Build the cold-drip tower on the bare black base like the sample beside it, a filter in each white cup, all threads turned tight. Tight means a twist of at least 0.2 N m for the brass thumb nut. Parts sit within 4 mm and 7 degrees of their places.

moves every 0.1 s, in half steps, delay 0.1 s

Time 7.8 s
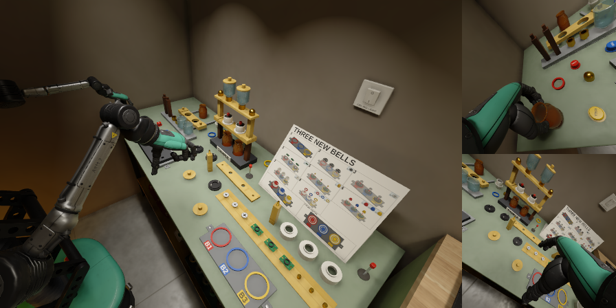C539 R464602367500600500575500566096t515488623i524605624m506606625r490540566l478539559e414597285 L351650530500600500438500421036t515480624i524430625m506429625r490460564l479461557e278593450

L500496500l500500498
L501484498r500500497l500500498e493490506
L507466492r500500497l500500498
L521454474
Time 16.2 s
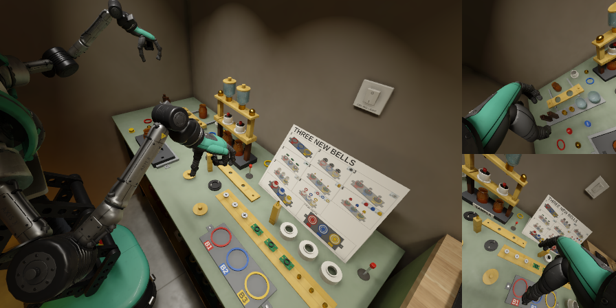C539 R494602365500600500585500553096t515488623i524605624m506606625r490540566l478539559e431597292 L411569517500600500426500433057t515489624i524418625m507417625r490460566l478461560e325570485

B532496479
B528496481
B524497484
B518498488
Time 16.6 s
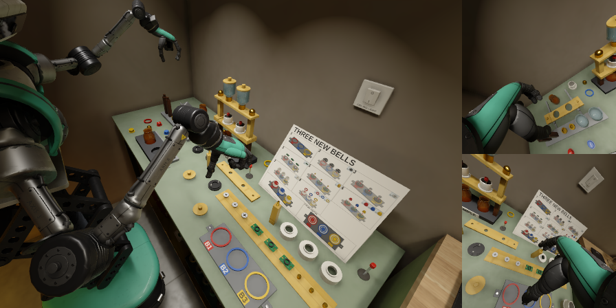C539 R506602363500600500588500547096t515488623i524605624m506606625r490540566l478539559e438597294 L432569520499600500421500438057t515489624i524418625m507417625r490460566l478461560e344570494

B512499492
B506499496
hold
hold
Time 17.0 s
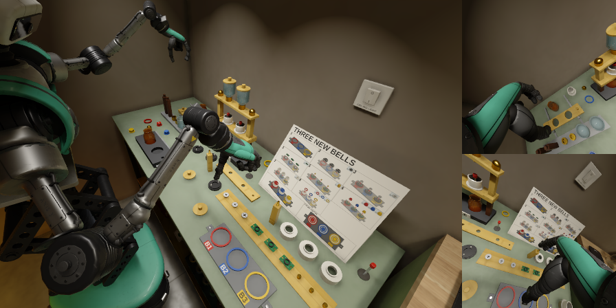C539 R510602362500600500589500545096t515488623i524605624m506606625r490540566l478539559e440597294 L441569521499600500420499440057t515489624i524418625m507417625r490460566l478461560e352570497

hold
hold
hold
L500502500
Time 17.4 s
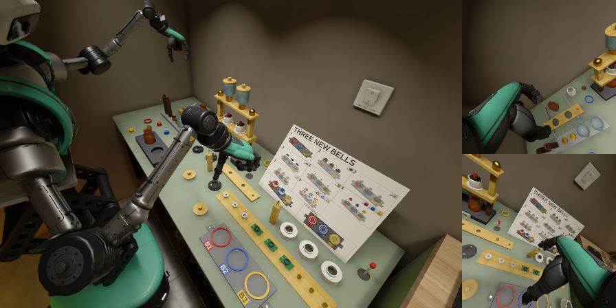C539 R510602361500600500589500545096t515488623i524605624m506606625r490540566l478539559e440597294 L440569520500600500420500440057t515489624i524418625m507417625r490460566l478461560e352570497

R500508500e501510503 L500508500e504512500
R500520500e501522503 L500520500e511530500
R500532500e503536503 L502534501e513546501
R502540501e503546503 L502542501499500502500e514554503
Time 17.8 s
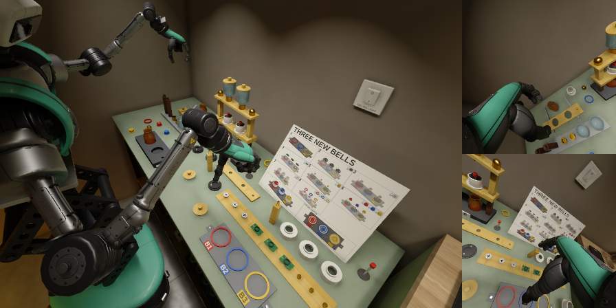C539 R510604361500600500589500545096t515488623i524605624m506606625r490540566l478539559e440599295 L440571521500600500420500440057t515489624i524418625m507417625r490460566l478461560e353573497

R502550501499500502500e502554505 L502550501e513560505
R500558500e500558506 L502558501e509566505
R498552499e500554504 L500550500e509562505
R498544499e503550503 L500544500e511556506
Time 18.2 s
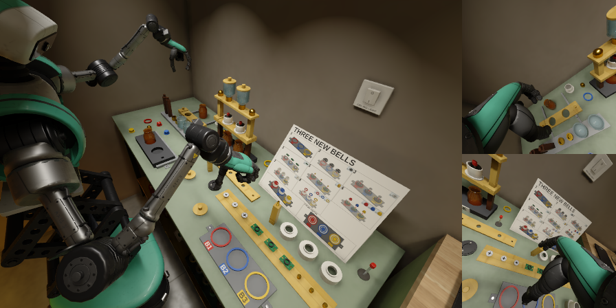C539 R510615362499600500589501545096t515488623i524605624m506606625r490540566l478539559e440610296 L441583521499600500420499440057t515489624i524418625m507417625r490460566l478461560e355586497

R501538498e505548504 L500540500e510552508
R500542500e504550506 L500542500e510554508
R500540500e506550507 L499540502e512552509
R500540500e506550507 L500540500e512554509
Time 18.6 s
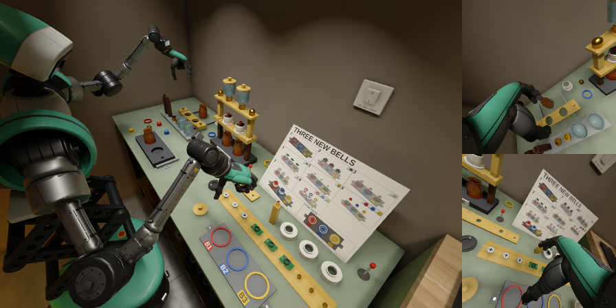C539 R510625362499600500589501545096t515488623i524605624m506606625r490540566l478539559e441621296 L441592521499600500420499440057t515489624i524418625m507417625r490460566l478461560e357598499

R500542500e506550507 L500542500499500502500e512554509
R500544500497500501500e506552507 L500544500e514554509
R500540500e508550507 L500540500e514554509
R500538500500500500500e506550507 L500538500e514552509
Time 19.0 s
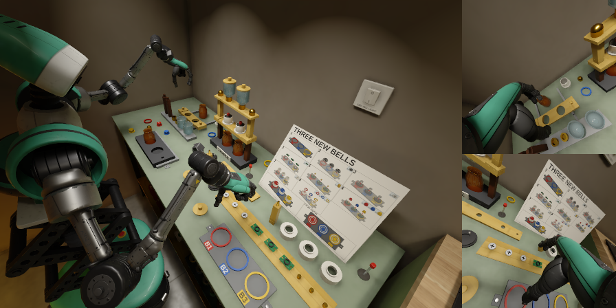C539 R510634362499600499589501545096t515488623i524605624m506606625r490540566l478539559e442633298 L441602521498600499420498440057t515489624i524418625m507417625r490460566l478461560e359610501

R498538499e504552506 L500536500e514552509
R499540497e506554507 L499538497e513554511
R500538500e508554507 L499538497e515556512
R500540500e508556507 L500540500e515558510
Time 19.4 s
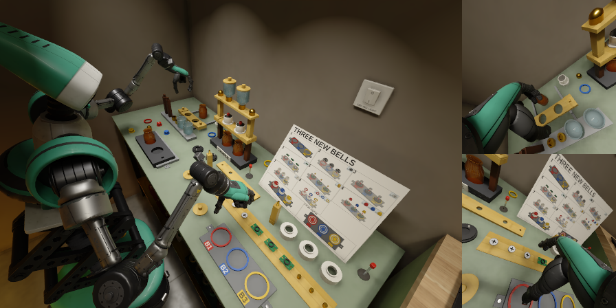C539 R510643362499600500589501545096t515488623i524605624m506606625r490540566l478539559e443644299 L441610521499600500420499440057t515489624i524418625m507417625r490460566l478461560e362621503

R500538500e507556509 L500536500e517556511
R498532499e510554508 L499532497501500498500e519552512
R499522497501500498500e516548508 L497520497e524546511
R499512497e512534507 Le521530508
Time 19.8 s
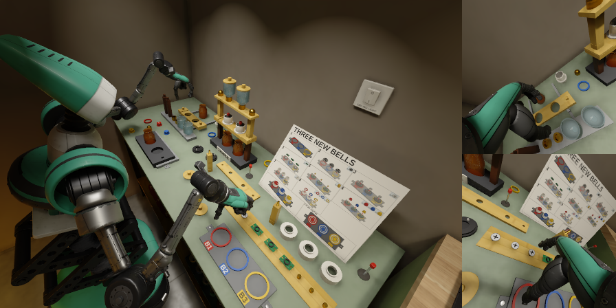C539 R510651362499600500589501545096t515488623i524605624m506606625r490540566l478539559e445655301 L441618521499600500420499440057t515489624i524418625m507417625r490460566l478461560e366633505

R498502499e507514505 L496498499
L496494499
hold
hold
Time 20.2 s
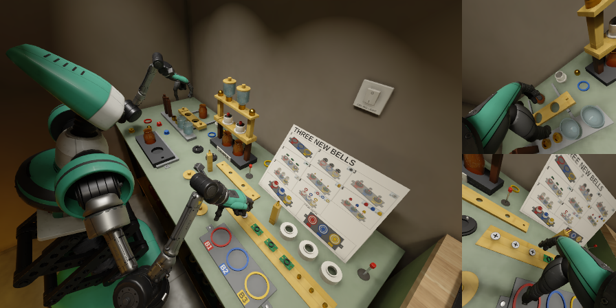C539 R510651361500600500589500545096t515488623i524605624m506606625r490540566l478539559e447660302 L440618521500600500420500440057t515489624i524418625m507417625r490460566l478461560e368636506

hold
L511512517e492498503
L523520536e486492508
L539524560e500486504
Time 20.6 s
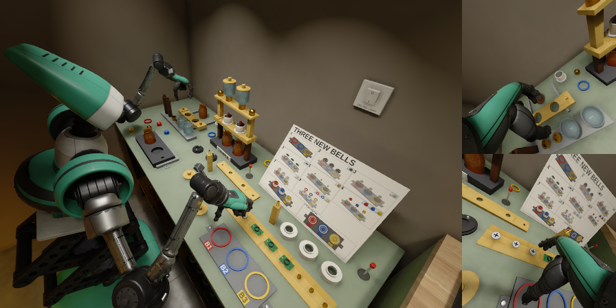C539 R510652361500600500589500545096t515488623i524605624m506606625r490540566l478539559e447660302 L441620522499600500420499440057t515489624i524418625m507417625r490460566l478461560e368636507

R500500500 L554524576
L561524583501500498500
L554530583
L542544580
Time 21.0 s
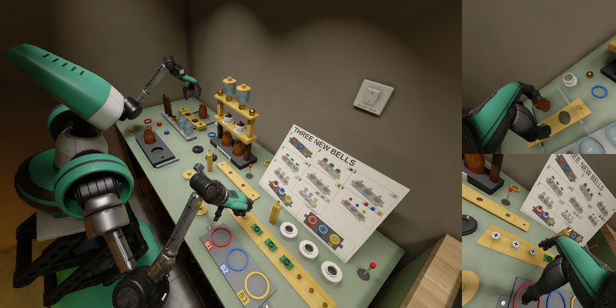C539 R510652361500600500589500545096t515488623i524605624m506606625r490540566l478539559e447660302 L451624537499600499420499440057t515489624i524418625m507417625r490460566l478461560e371632506

L532556579
L527560575
L525558569
L518552548
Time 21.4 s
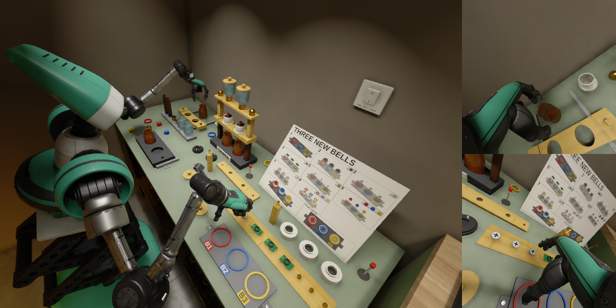C539 R510652361500600500589500545096t515488623i524605624m506606625r490540566l478539559e447660302 L459634553499600499420499440057t515489624i524418625m507417625r490460566l478461560e376629505

L511540528
L505522510
L501506503
hold
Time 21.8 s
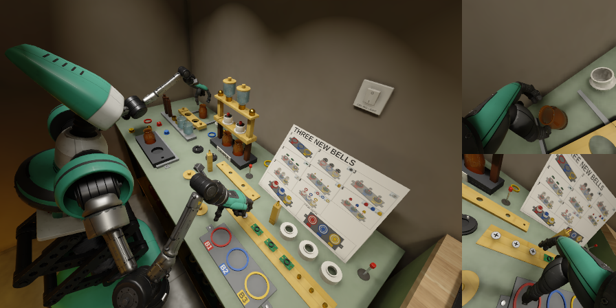C539 R510652361500600500589500545096t515488623i524605624m506606625r490540566l478539559e447660302 L462643560500600499420500440057t515489624i524418625m507417625r490460566l478461560e379629504

L500500500
L500502500t500497500i500503500m500503500
L499514497t500495500i500505500m500505500
L497526497t500495500i500505500
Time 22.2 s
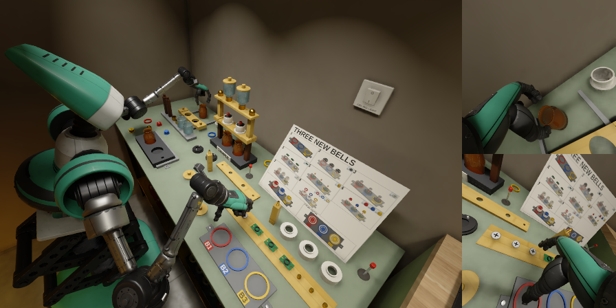C539 R510652361500600500589500545096t515488623i524605624m506606625r490540566l478539559e447660302 L462643560500600500420500440054t515488624i524419625m507418625r490460566l478461560e379629504

L497532497t500496500i500505500m500505500
L499530497t500496500i500505500m500505500
L499518497t500496500i500505500m500505500
Lt500496500i500505500m500505500
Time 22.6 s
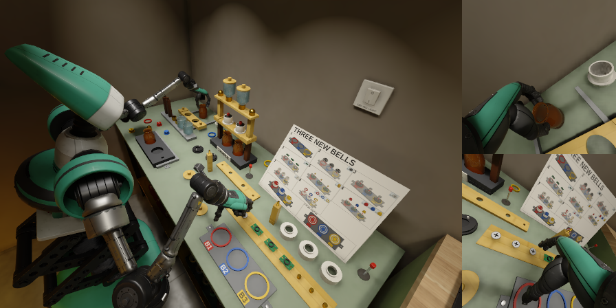C539 R510652361500600500589500545096t515488623i524605624m506606625r490540566l478539559e447660302 L462649560500600500420500440043t515483624i524425625m507425625r490460566l478461560e377633504

Lt500496500i500505500m500505500
Lt500496500i500505500m500505500
Lt500499500i500501500m499500500
Lt500495499i500502499m500501499l501500499
Lt501490498i499503499m500503499r500499498l501500498
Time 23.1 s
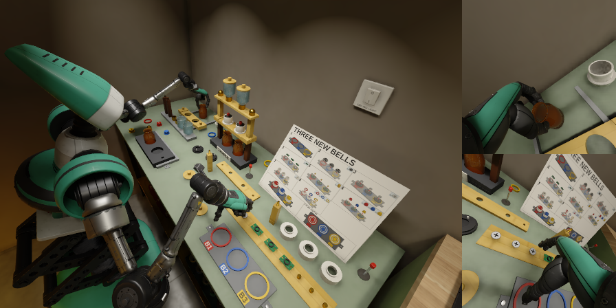C539 R510652361500600500589500545096t515488623i524605624m506606625r490540566l478539559e447660302 L462649560500600500420500440037t515481625i524429626m506429625r490460566l478461560e376634504

Lt501487498i499505499m500505499r500500497l501500497
Lt501489498i499506499m500505499r500500497
Lt501488498i499507499m500506499r500500497l501500497
L500498500m500506498r500500497
L500486500500502500500r500500497l501500498
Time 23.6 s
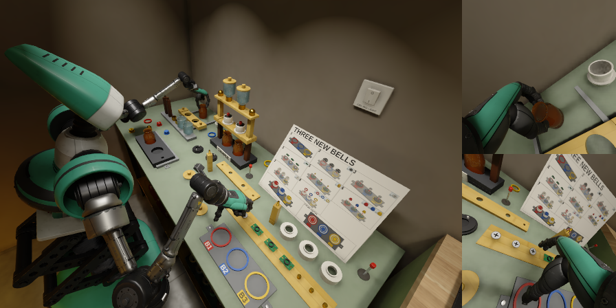C539 R510652361500600500589500545096t515488623i524605624m506606625r490540566l478539559e447660302 L462650560500600500420500440034t515479624i523430625m506429625r490460563l479461556e376634504

L499468497500506500500r500500497l500500498
L494450487500512500500
L490442477500520500500t500488498r500499497l500499498
L479448464500526500500
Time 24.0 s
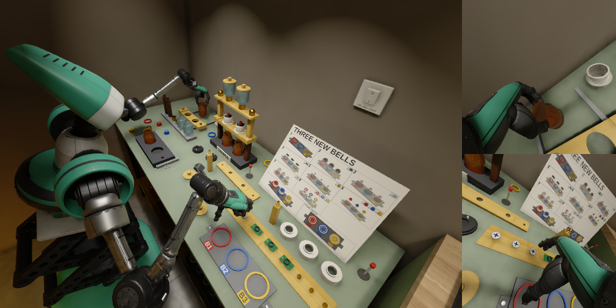C539 R510652361500600500589500545096t515488623i524605624m506606625r490540566l478539559e447660302 L461644559500600500417500444034t515479624i523430626m506429625r490461559l479461554e377631504

L471458453500530500500
L466472444498532499500r500499499l500499499
L468478439498532499500
L474478434500528500500
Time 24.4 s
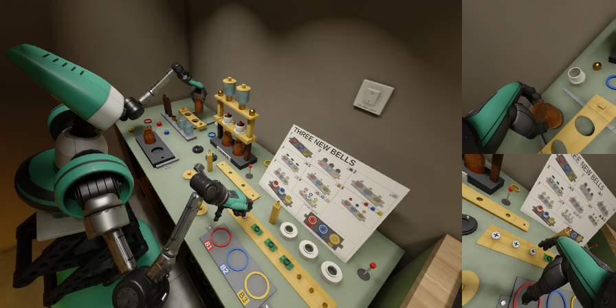C539 R510652361500600500589500545096t515488623i524605624m506606625r490540566l478539559e447660302 L456635549500600500407500462034t515479624i523430626m506429625r490460557l479460552e372633506

L480478435499524502500t501488498r499499499l500499499
L486480446497518501500
L490484464
L494490483498504499500r500498499
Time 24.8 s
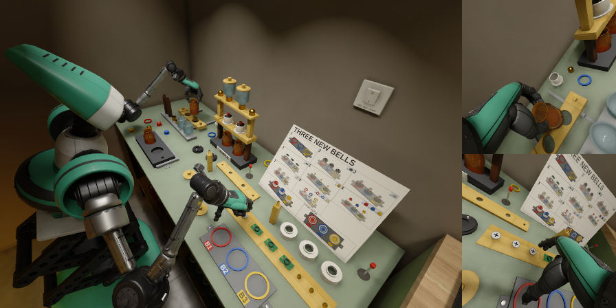C539 R510652361500600500589500545096t515488623i524605624m506606625r490540566l478539559e447660302 L451631537500600501402500479034t515479624i523430626m506429625r490458556l478459551e369636506

hold
hold
hold
L499498497
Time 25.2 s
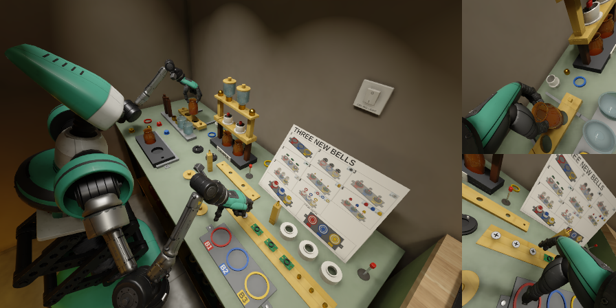C539 R510652361500600500589500545096t515488623i524605624m506606625r490540566l478539559e447660302 L450630534500600500402500481034t515479624i523430626m506429625r490457556l478458551e368636506

R498492499e498494499 L499490497e501492496
R498480499501500498500e496482500 L496478499e501480492
R499466497e494468500 L496462499e498464489
R497458497e491456496 L497456497503500499500e495452485
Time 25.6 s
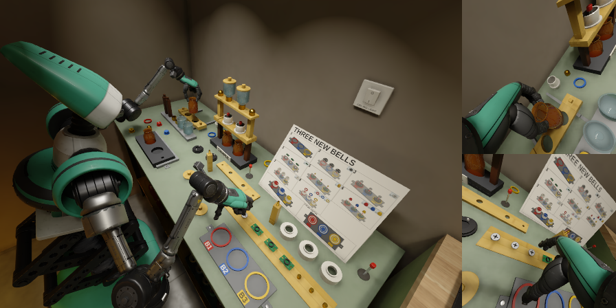C539 R510649361501600500589499545096t515488623i524605624m506606625r490540566l478539559e447658302 L450626534501600500402500481034t515479624i523430626m506429625r490457556l478458551e369634506

R498450499503500499500e491446495 L499450497e496442483
R498444499e495442496 L498444499e497436484
R498450499e497446497 L498448499e497438484
R500452500e497446497 L500452500e497442484
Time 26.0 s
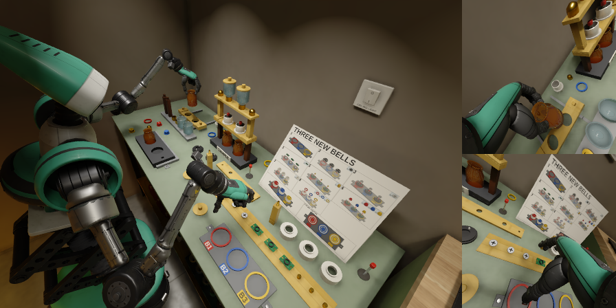C539 R510638361501600501589498545096t515488623i524605624m506606625r490540566l478539559e445647301 L450615534501600501402501481034t515479624i523430626m506429625r490457556l478458551e368622503

R500456500e495448496 L500456500e497444486
R500460500e493452497 L500460500e495448485
R500460500e493452497 L500460500e495448485
R500462500e493452497 L500462500t502488498e495448485
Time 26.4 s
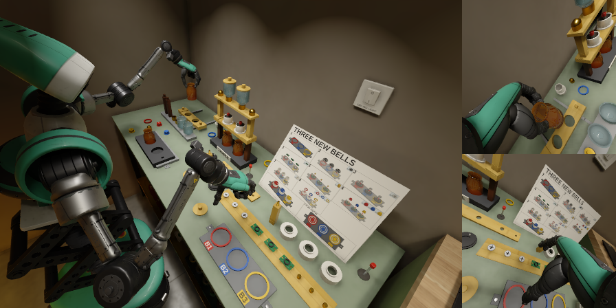C539 R510629361501600501589499545096t515488623i524605624m506606625r490540566l478539559e444636300 L450606534501600501402501481034t515479624i523430626m506429625r490457556l478458551e367610500

R500460500e493452497 L498460499e497448486
R498458499e494452498 L498458499e497446486
R500458500e494452498 L500460500e497446486
R500458500e496450499 L500458500e499446485
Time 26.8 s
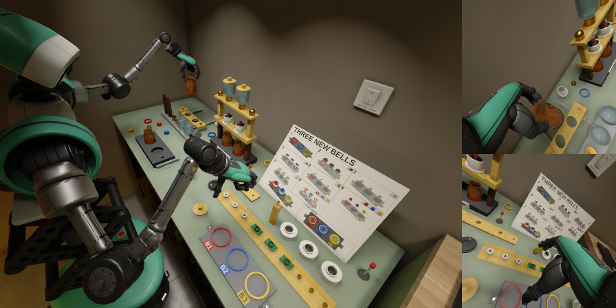C539 R510620361501600501589499545096t515488623i524605624m506606625r490540566l478539559e443626300 L450597534501600501402501481034t515479624i523430626m506429625r490457556l478458551e367598497

R500458500e496452499 L500458500e501446485
R500460500e496452499 L500460500e499446487
R500460500e496452499 L500462500e499446487
R499460502e496452499 L500460500e501446487
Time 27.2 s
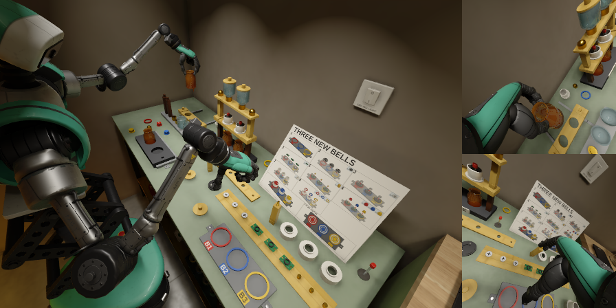C539 R510611361501600501589499545096t515488623i524605624m506606625r490540566l478539559e442616299 L450588534501600501402501481034t515479624i523430626m506429625r490457556l478458551e366587494

R500460500499500502500e496454499 L500460500e501446485
R500460500e498452499 L500462500e503444486
R500462500e494454498 L502464501499500502500e501446485
R500472500e491460496 L502472501e501452487
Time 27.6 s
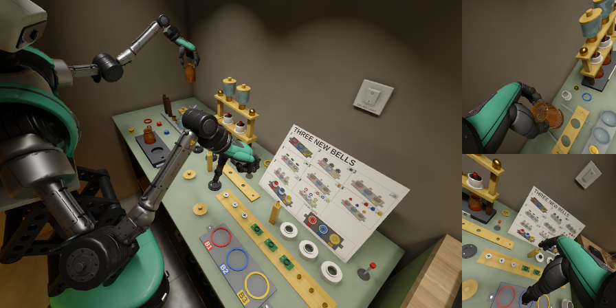C539 R510602361500600501589500545096t515488623i524605624m506606625r490540566l478539559e441605299 L450580534501600500402501481034t515479624i523430626m506429625r490457556l478458551e367575491

R500482500e494472500 L500482500e502470490
L500492500
hold
hold
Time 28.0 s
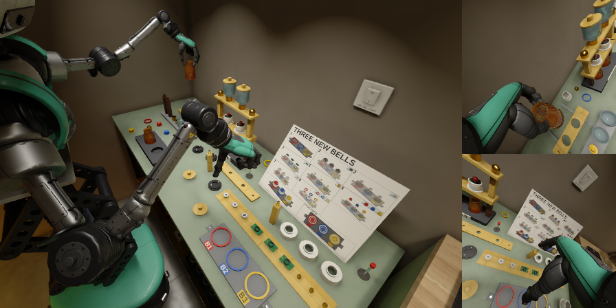C539 R510600361500600501589500545096t515488623i524605624m506606625r490540566l478539559e440599299 L450577534500600500402500481034t515479624i523430626m506429625r490457556l478458551e367568489

hold
R500496500
R499498497t500502500i500496501m500498500 L499496497
R506504483t500507501i500490501m500493500 L493502485
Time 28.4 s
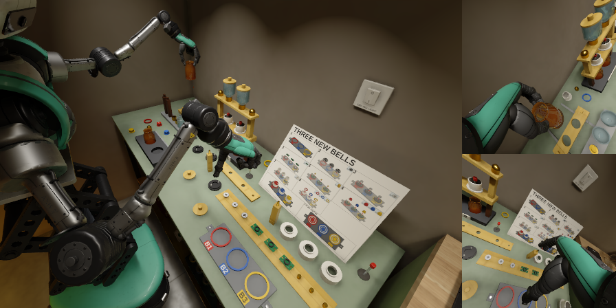C539 R510599361500600501589500545096t515488623i524605624m506606625r490540566l478539559e440599299 L450577534500600500402500481034t515479624i523430626m506429625r490457556l478458551e367569489

R519510462500502500500t500511501i500486501m500488500 L484508464
R530518437500508500500t500514501i500488500m500488500 L470518439
R539524414498516499500t500512500i500489500m500488500 L460528419
R543530403498520499500t500511500i500496500m500489500 L455534410
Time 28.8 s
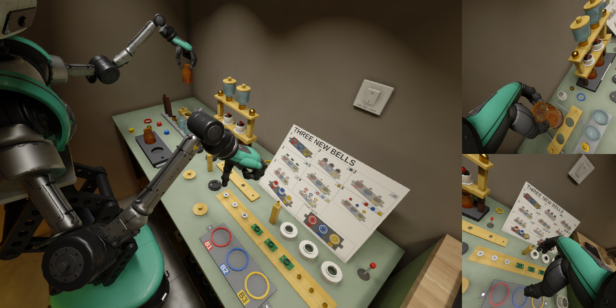C539 R515603352500600501591500541076t515501625i524590626m506594625r490540566l478539559e437600297 L446581525500600501402500481034t515479624i523430626m506429625r490457556l478458551e363577489

R546532402498524499500t500505500i500496500m500495500 L453538409
R547534404500526500500t500502500i500501500m501500500 L453542409
R547534404498530499500t500507500i500496500m500498500 L454542408
R547536404498532499500t500501500i500499500m500499500 L456542408497504501500
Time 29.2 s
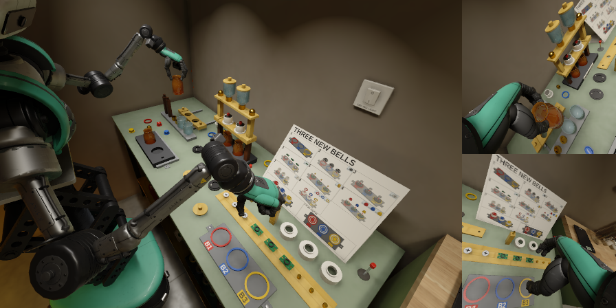C539 R525610331500600501597500524063t515508624i524586626m506587625r490540566l478539559e433602295 L436589506501600501402501481034t515479624i523430626m506429625r490457556l478458551e351593487

R549536405499534497500t500507500i500497500m500496500 L458542407497510501500
R550540408499536497500t500498500i500500499m500499500 L459542405497516501500
R550542408498536499500i500500499m500499500 L459542405497522501500
R549544410498536499500i500501500 L461546410497528501500
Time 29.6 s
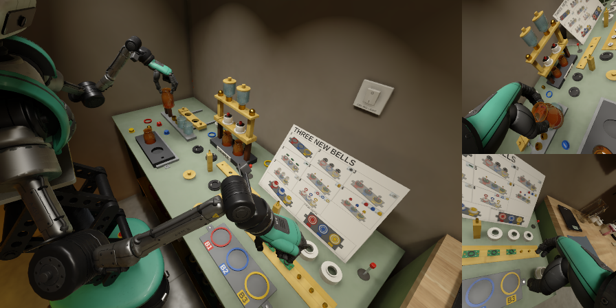C539 R536618311500600500600500499057t515512624i524583625m506584625r490540566l478539559e433602295 L427598486501600500401501489034t515479624i523430626m506429625r490457556l478458551e341604482

R548548413496534499500 L463552411497532501500
R546556419497530497500 L465560416497534501500t500488498i500506499
R546564423499528497500 L470570422497536501500
R538574440498524499500 L475582435499534502500e448528463
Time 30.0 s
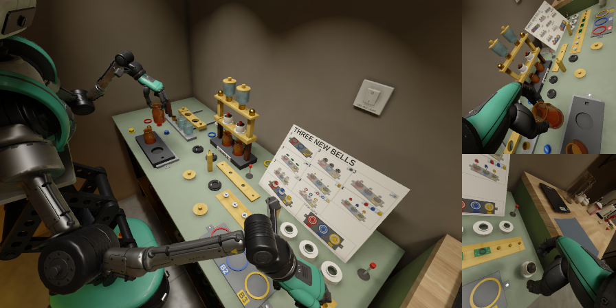C539 R546630292500600500597500476059t515510624i524585625m506584625r490540566l478539559e437599296 L419610468500600499401500512034t515479624i524430626m506429625r490457556l478458551e330612477

R527582457498520499500 L482592446500532500500e450524462
R516574476499514497500 L487594461498526499500
R508556490499510497500 L490594475497522501500
R504528500499506497500 L494576487500516500500
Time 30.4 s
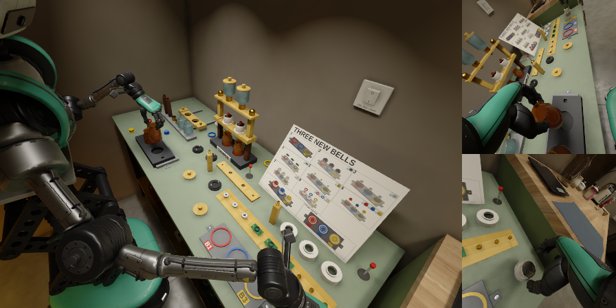C539 R551646284500600499593500464059t515510624i524584625m506584625r490540566l478539559e442598301 L416630457500600498406500533034t515479624i524430626m506429625r490457556l478458551e319617469

R502510501 L496556494500510500500
L499530497
hold
hold
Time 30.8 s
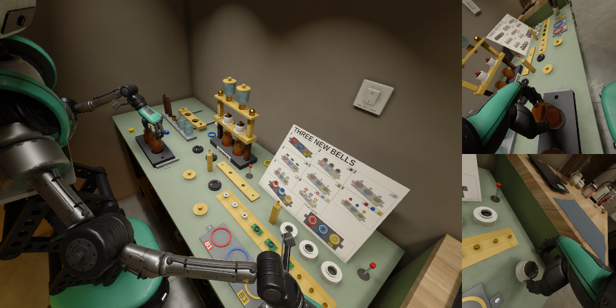C539 R551648284501600499593499462059t515510624i524584625m506584625r490540566l478539559e443599302 L416640456499600498408500539034t515479624i524430626m506429625r490457556l478458551e315618467

hold
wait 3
L500496500
Lt502488498
hold
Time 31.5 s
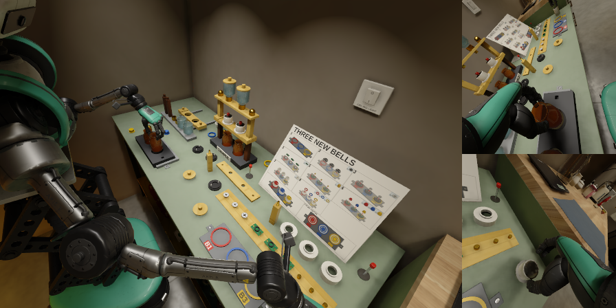C539 R551648284501600499593499462059t515510624i524584625m506584625r490540566l478539559e443599302 L416640456500600498408500539034t515479624i524430626m506429625r490457556l478458551e315618467

hold
L498500499
L497502501
L497504501
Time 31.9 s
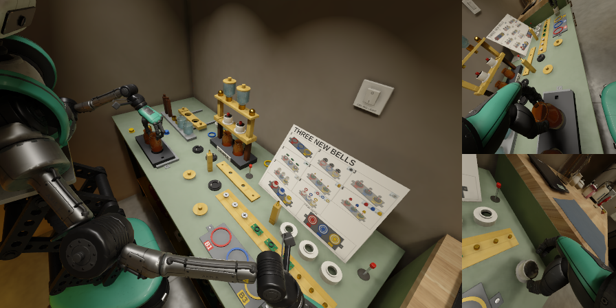C539 R551648284501600499593499462059t515510624i524584625m506584625r490540566l478539559e443599302 L416640456500600498408500539034t515479625i524430626m506429625r490457556l478458551e315618467

L497504501498500499500
L498504499
L498502499
L498502499
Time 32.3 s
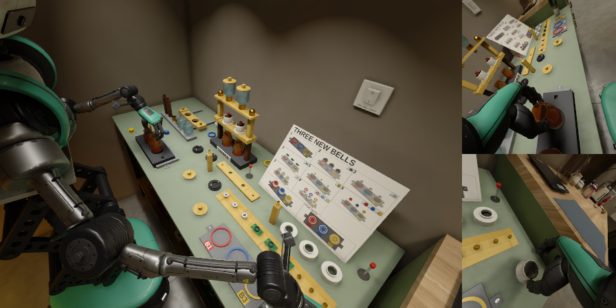C539 R551648284501600499593499462059t515510624i524584625m506584625r490540566l478539559e443599302 L415641456500600497408501539034t515479625i524430626m506429625r490457556l478458551e314618466

L499504502
L499508502
L500510500
L500510500
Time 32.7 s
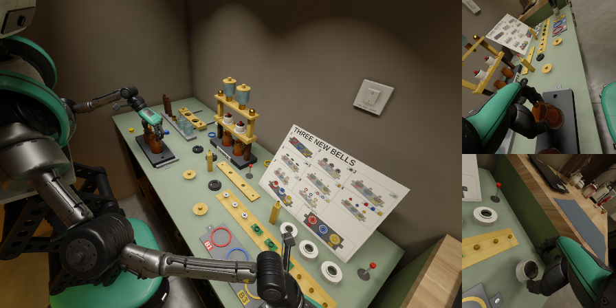C539 R551648284501600499593499462059t515510624i524584625m506584625r490540566l478539559e443599302 L415642456500600497408501539034t515479625i524430626m506429625r490457556l478458551e314618466

L500508500
L500508500
L498508499
L498510499
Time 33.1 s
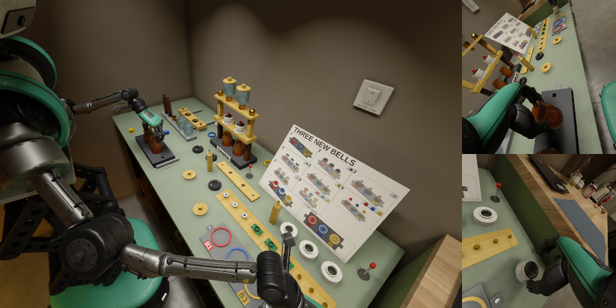C539 R551648284501600499593499462059t515510624i524584625m506584625r490540566l478539559e443599302 L415645456500600497408501539034t515479625i524430626m506429625r490457556l478458551e313618466

L500510500
L501508498
hold
hold
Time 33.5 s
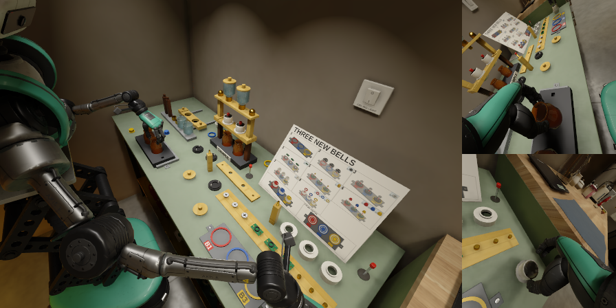C539 R551648284501600499593499462059t515510624i524584625m506584625r490540566l478539559e443599302 L415646456500600497408501539034t515479625i524430626m506429625r490457556l478458551e313618465

hold
hold
L499500502
hold
hold
L500502500
hold
L500498500
hold
L500500500
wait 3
R499514502t500501500i500499500m500499500 Lt501489498m500505499
